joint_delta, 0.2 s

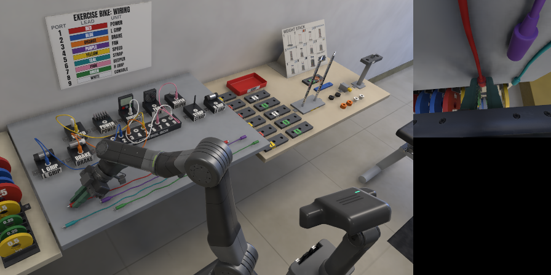R joints -27 28 77 52 58 97, 512 352 19, 3 76 -65, -100 3 0, 12. Torso joints 220. Base. Camera -215 483 974, 54 -50 -68, -60 -79 12

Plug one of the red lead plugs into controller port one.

R495493478455518507488 B500500500
